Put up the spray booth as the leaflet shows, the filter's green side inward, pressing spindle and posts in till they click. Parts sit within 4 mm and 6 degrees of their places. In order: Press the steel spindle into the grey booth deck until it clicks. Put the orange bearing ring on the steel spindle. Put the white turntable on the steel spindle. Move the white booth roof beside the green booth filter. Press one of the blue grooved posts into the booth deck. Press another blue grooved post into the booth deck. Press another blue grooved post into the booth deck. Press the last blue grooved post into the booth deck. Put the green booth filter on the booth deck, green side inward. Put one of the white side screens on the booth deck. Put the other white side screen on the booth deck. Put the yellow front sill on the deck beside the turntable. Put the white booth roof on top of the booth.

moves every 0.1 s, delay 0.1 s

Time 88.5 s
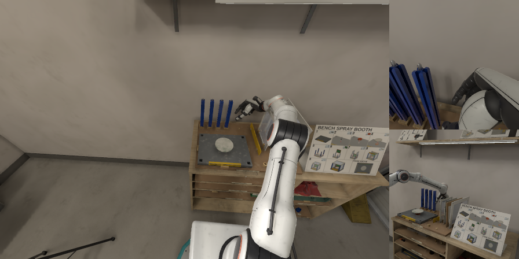C544 R584662456443582507512499599027t521533677i522600678m509562605r486557593l470556584e577586328

R499499499
hold
hold
R497500499
R493500500
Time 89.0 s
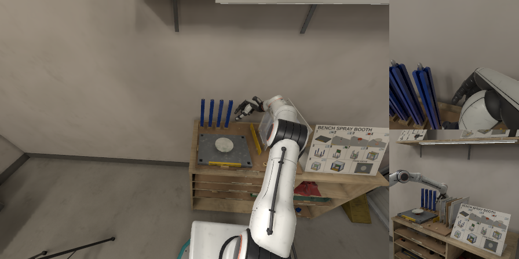C544 R583662456443582508512499599027t521533677i522600678m509562605r486557593l470556584e577586328

R486501500
R481503500
R478503501500499499500
R479502501
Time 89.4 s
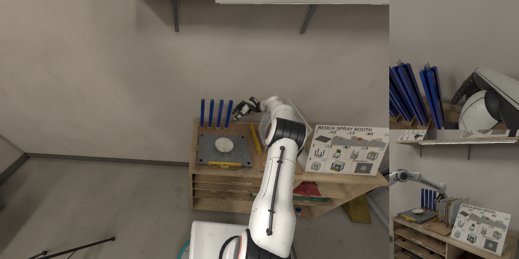C544 R578664457442581508512499599027t521533677i522600678m509562605r486557593l470556584e575584328

R482502501
R487502500
R492500499
R496499499
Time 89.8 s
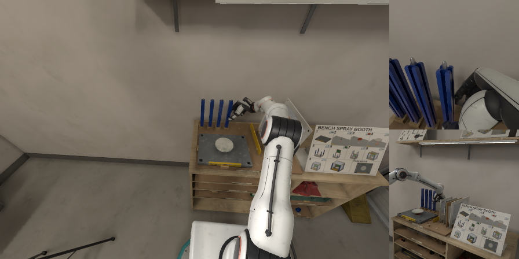C544 R570665458443582507511499599027t521533677i522600678m509562605r486557593l470556584e572583329

hold
hold
Rt500505500i500498500
Rt500507500i500495500
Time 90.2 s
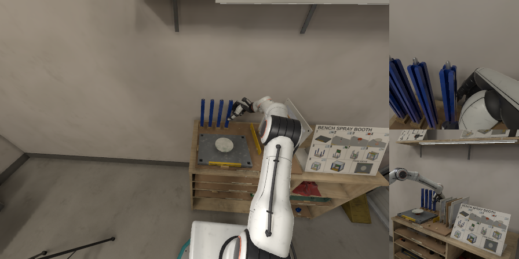C544 R569665458443582507511499599027t521533677i522600678m509562605r486557593l470556584e571582329

Rt500507500
Rt500506500i500495500
Rt500505500i500495500
Rt500505500i500495500
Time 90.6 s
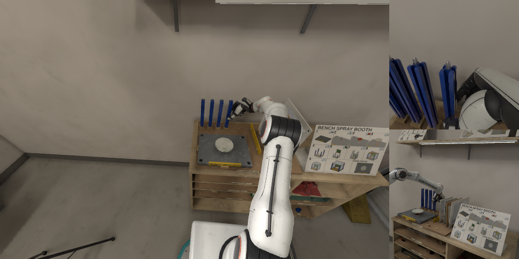C544 R569665458443582507511499599015t521541677i522594678m509562605r486557593l470556584e571582329

Rt500505500i500495500
Rt500505500i500495500
Rt500505500i500495500
Rt500507498i501493498
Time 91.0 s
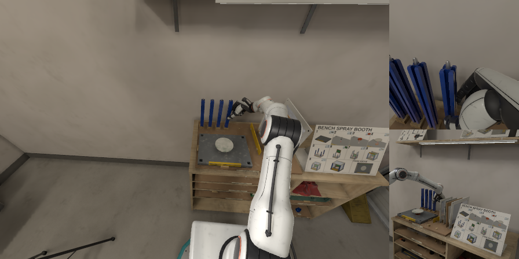C544 R569665458443582507511499599008t522546677i522589679m509562605r486557593l470556584e571582329

Rt502521493i503480493m500500496r500501497l501500497
Rt504534487i506468487m500499495r500500496l501501496
Rt504537484i506466485m500500495r500500496
Rt504537485i506464485m500500495r500500496l501501496
Rt502536485m500500496r500500496
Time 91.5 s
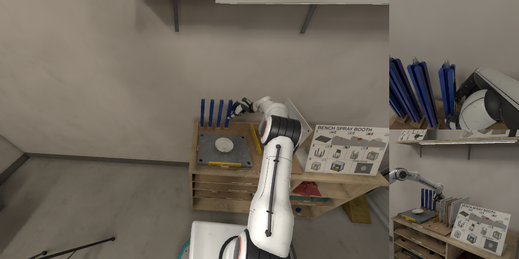C544 R569665458443582507511499599004t523549676i527587678m509562600r486557590l470556581e571582329

Rm500500496r500501496l500501497
Rt505536485m500500496r500501496l500501497
hold
Rm500500496r499501496l500501497
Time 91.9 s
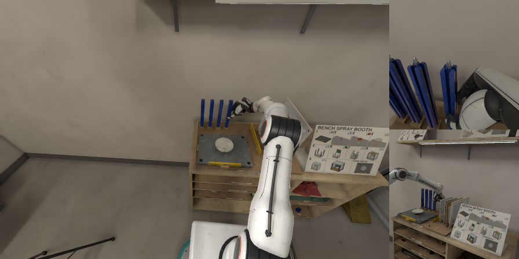C544 R569665458443582507512499599004t521549676i522587678m509562595r486558585l470558576e571582329

hold
R501499499m500501497r499501497l500501498
hold
Rm500501498r500502499
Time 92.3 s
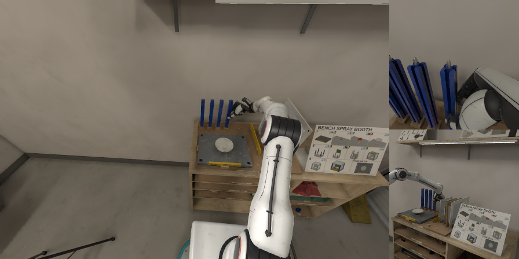C544 R569665458443582507511499599005t521549676i522587678m510563591r486559581l469559573e571582329

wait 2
R500497499
R500494499
R500490499
R499486498
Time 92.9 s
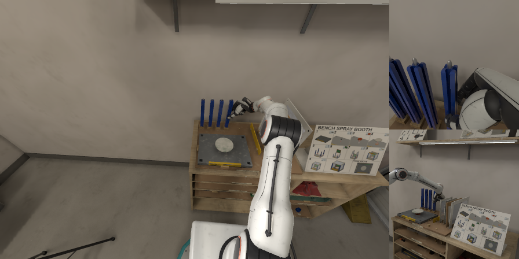C544 R570665458443582507511499599005t521549676i522587678m510564589r486560580l469559573e571582329

R497484495
R494483492
R490483487
R486485481
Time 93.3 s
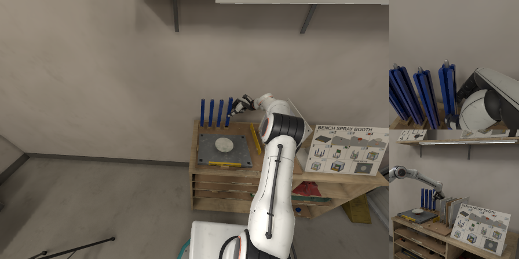C544 R569660457443582508512499599005t521549676i522587678m510564589r486560580l469559573e570577327

R481489475
R477493470
R473496467
R470498466
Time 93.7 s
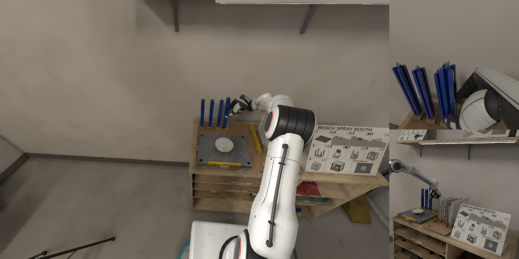C544 R560654447443582508512498599005t521549676i522587678m510564589r486560580l469559573e565564319

R467499468
R465500474
R463502482
R462503489
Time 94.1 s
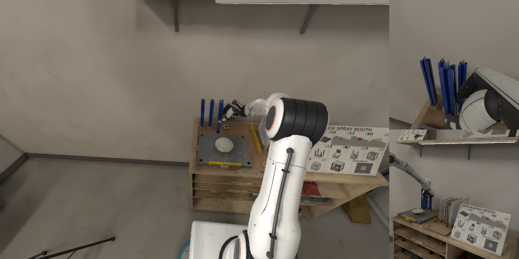C544 R546654434443582509512498599005t521549676i522587678m510564589r486560580l469559573e558553310

R462503496
R465502500
R469502503
R476501503
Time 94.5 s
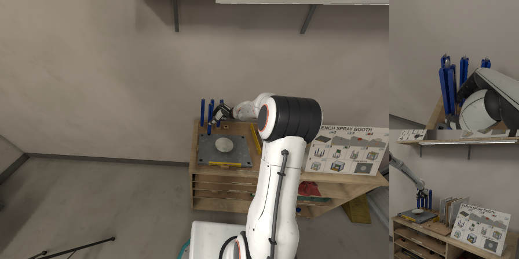C544 R530656432443582508511499599005t521549676i522587678m510564589r486560580l469559573e552551308

R484500502
R489499501
hold
hold
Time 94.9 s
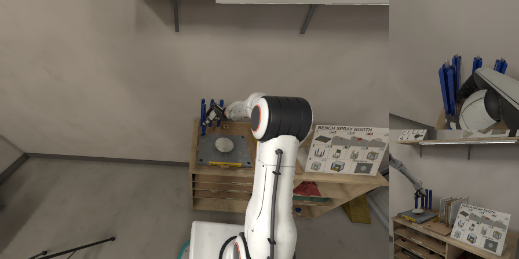C544 R521657434443582507511499599005t521549676i522587678m510564589r486560580l469559573e549552310

hold
R499499499
R497500500
R495501501
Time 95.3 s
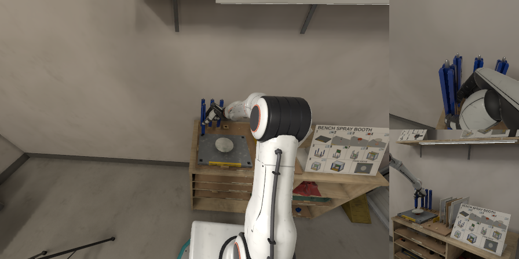C544 R521657434443582508511499599005t521549676i522587678m510564589r486560580l469559573e549552310

R496501500
R499502499500501500500
R501503499
R501504499
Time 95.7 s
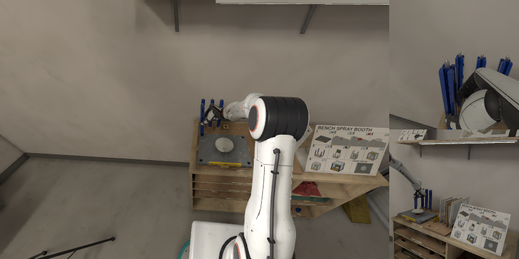C544 R519658434443582508512499599005t521549676i522587678m510564589r486560580l469559573e548552310

R501504499
R501504499
R501504498
R502504498501500501500
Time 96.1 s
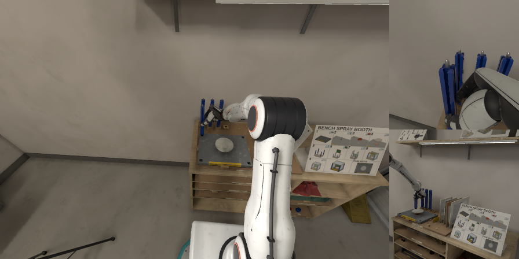C544 R519660434443582508512499599005t521549676i522587678m510564589r486560580l469559573e548553311

R502504497502500501500
R502504497502500501500t506535486r499501499l500500499
R502504497501500501500
R502503498501500501500
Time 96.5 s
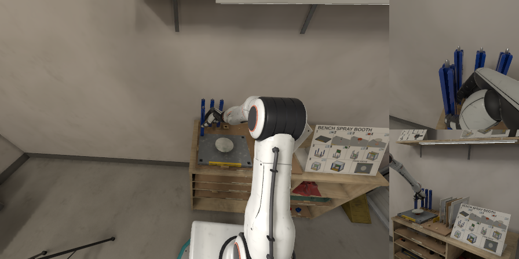C544 R520662434442581509512497599005t521549676i522587678m510564589r486560580l469559573e549554312

R501504498501500501500
R501505498
R501507498
R500509498
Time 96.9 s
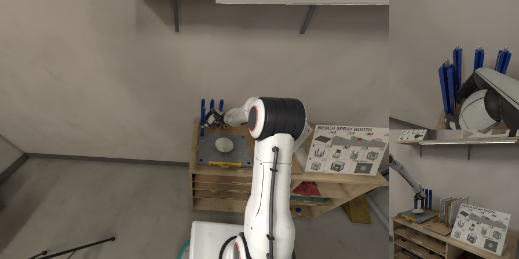C544 R520664434441580511512496599005t523549677i522587678m510564589r485561579l468559572e549555313

R499511498
R500513497
R500513497t503536485
R500499499499500500500
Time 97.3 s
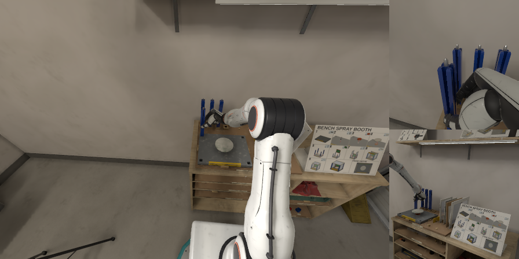C544 R520664434440579511512495599005t523548677i522586678m510564589r485561579l468559572e550555314

hold
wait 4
R500498499
hold
hold
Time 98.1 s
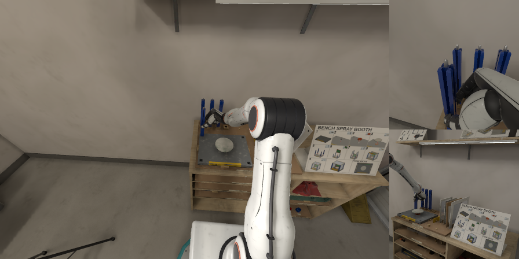C544 R520664434440579510512496599005t523548677i522586678m510564589r485561579l468559572e550555313

R501499499
Rt502523492i504478492
Rt500504499i500496499
Rt500499500i500501500
Rt500499500i500501500
Rt500499500i500502500
Rt500498500i500502500
Rt500492500i500507500m500498504r501498503l500498503
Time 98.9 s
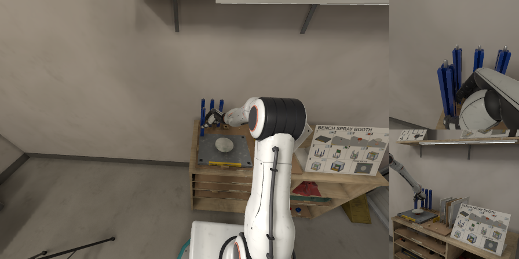C544 R520664434440579510512496599010t522545677i522589678m510564589r485561579l468559572e550555313

Rt499488500i499510500m500499506r501499505l500498505
R500499499t499491500i499506500m500497508r501496507l501498508
Rm499500509r500498508l501498506
Rt500500499m499500507r499500505l501500504
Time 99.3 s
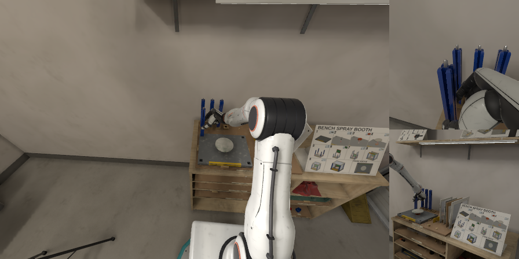C544 R520664434440579510512496599024t522535677i521598678m510561595r486559585l468557577e550555313

Rm499502505r499501505l501500502
Rm500500503r500500503l501500502
Rm500500503r500500503l500500502
Rm500500503r500499502l500500502
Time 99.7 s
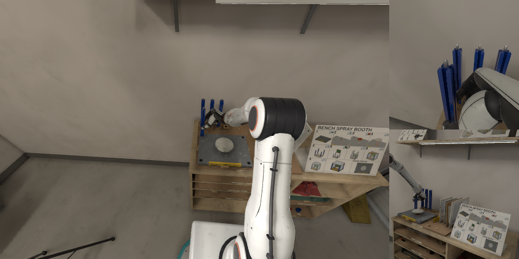C544 R520664434440579510512496599024t522535676i521598678m509561603r486558592l469556583e550555313

Rl501499502
hold
R501499499t500498501i500502500
R504498498
R508497498500500499500
R513495498
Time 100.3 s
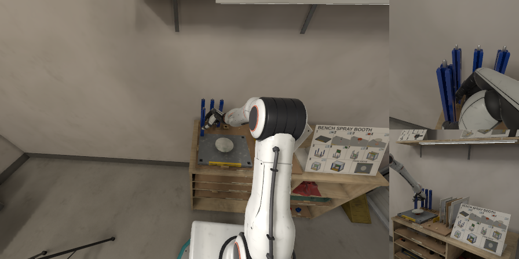C544 R521663434440580510512496599027t521533677i521600678m509562605r486557594l470555585e550555313

R519493498
R527491499
R534491500
R540493501499500500500
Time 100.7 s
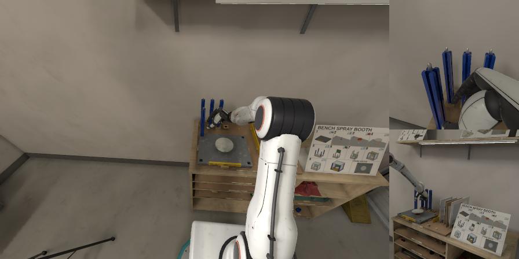C544 R531661433441580510512496599027t521533677i521600678m509562606r486557594l470555585e553554311

R543496504
R544498510
R541500515499499499500
R537502523
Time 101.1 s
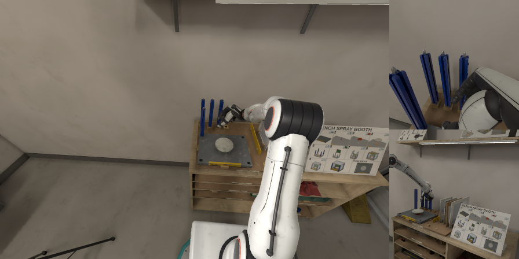C544 R550660436441580509512497599027t521533677i521600678m509562606r486557594l470555585e560557313

R530504528500500499500
R525505531500500499500
R518504530500501499500
R512503527
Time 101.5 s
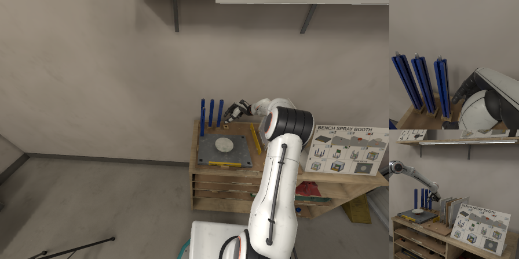C544 R563662448442581506510499599027t521533677i521600678m509562606r486557594l470555585e567569322

R508502523501501499500
R505501516
R502500510
hold
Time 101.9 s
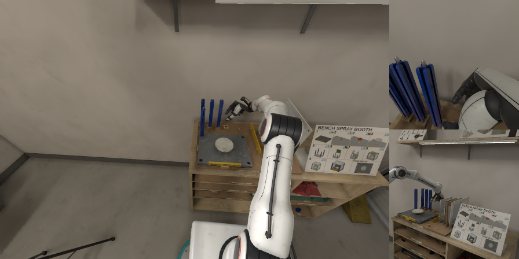C544 R567664457443582506511500599027t521533677i521600678m509562606r486557594l470555585e570579328

hold
hold
hold
R500499499
hold
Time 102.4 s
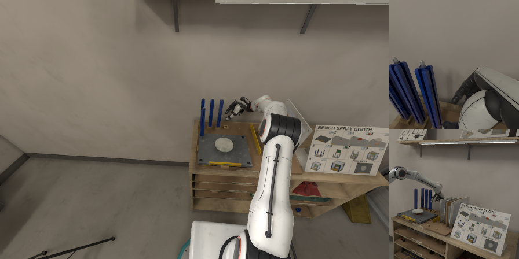C544 R566663458443582507511499599027t521533677i521600678m509562606r486557594l470555585e570580328

R498499499
R494499500
R488500501
R484501501
R481501501
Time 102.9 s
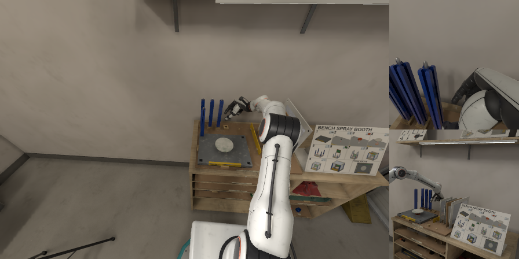C544 R564664458443582507511499599027t521533677i521600678m509562606r486557594l470555585e568580329

R480501501
R483501501
R487501500
R492500500
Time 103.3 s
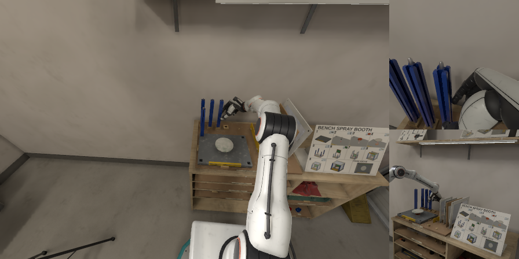C544 R556665459443582507511499599027t521533677i521600678m509562606r486557594l470555585e565578329

R496500499
R499500499
hold
R500499499
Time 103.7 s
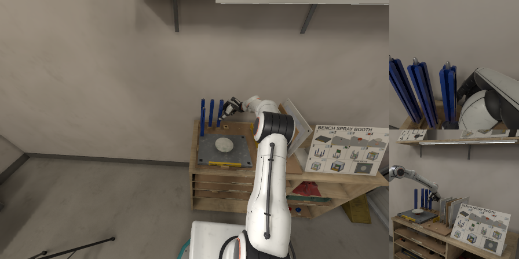C544 R553665460443582507511499599027t521533677i521600678m509562606r486557594l470555585e564578329

Rt500506500i500494500
Rt500507500
Rt500507500i500494500
Rt500506500i500493500
Rt500505500i500494500
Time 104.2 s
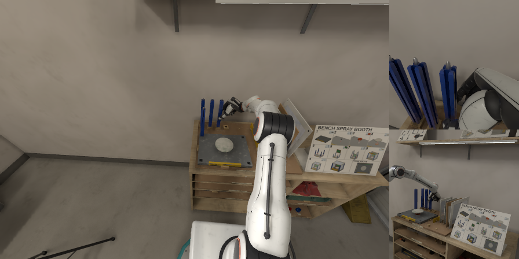C544 R553665460443582507511499599018t522539677i522595678m509561605r486557594l470555585e564578329

Rt499505500i500493500
Rt500505500i501493500
Rt500506500i501493500
Rt501511496i502488496m500500499r500501499l500500499
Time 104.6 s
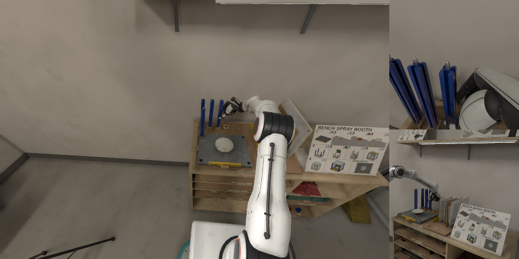C544 R554665460443582507511499599009t521545677i522588679m509562605r486557594l470555585e564578329

Rt502525491i504476490m500500496r500500496l500500497
Rt504537485i506464484m500499495r500500496l501501496
Rt504537485m500500495r500500496l501501496
Ri505464484m500500495r500500496l501501496
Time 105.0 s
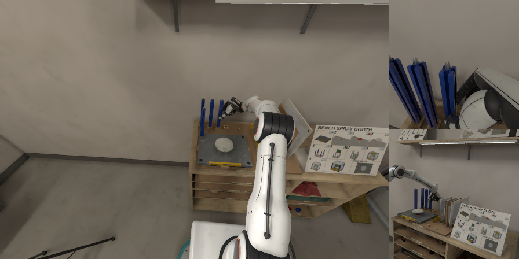C544 R553665459443582507511499599005t521547676i523585678m509561602r486557591l470556582e564578329

Rm500500496r500500496l501501497
Ri504464484m500500496r500501496l501501497
Rm500500496r500501496l500501497
Rm500500496r500501496l500501497
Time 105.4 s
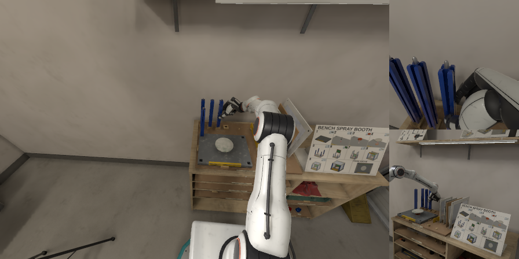C544 R554665459443582507512499599005t522548676i525586678m509561596r486557586l470557577e564578329

R500498499t505536486m500500496r500501496l500501497
R500496499
R500492499m500501497r499502498l500501498
R500488498
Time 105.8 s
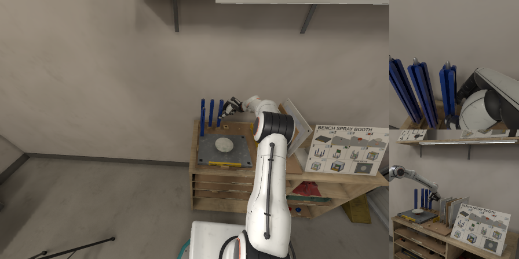C544 R553665459443582507511499599005t521548676i522586678m509562591r486558581l470558573e564578329

R500485497m500502498r499502499
R498484493
R495484487
R491484481
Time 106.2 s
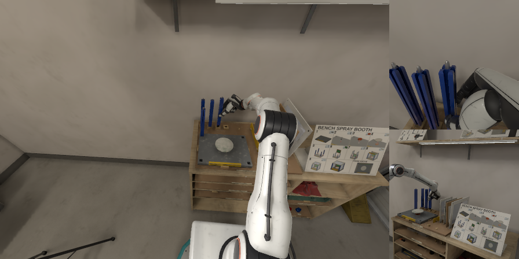C544 R553659458443582508511499599006t521548676i522586678m509564589r486560580l469559572e563574327

R489486474
R486490467499500499500
R483494461
R480497457499499500500
